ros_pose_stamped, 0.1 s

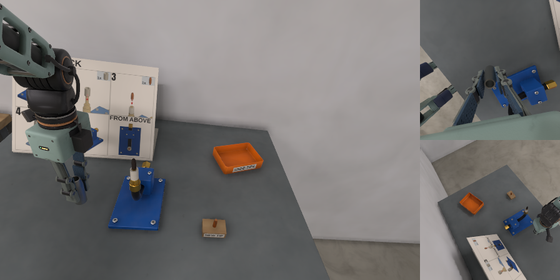R 558 54 95, -1 -1 -100, 99 -15 -1, 25. Camera 195 -194 544, 81 -7 -59, 2 -99 15
pose: {position: {x: 0.5577, y: 0.0535, z: 0.0951}, orientation: {x: -0.757, y: -0.653, z: 0.008, w: 0.001}}
gripper: {position: 0.0249}

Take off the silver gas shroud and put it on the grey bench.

pose: {position: {x: 0.5572, y: 0.0538, z: 0.0595}, orientation: {x: -0.759, y: -0.651, z: 0.004, w: 0.000}}
gripper: {position: 0.0000}
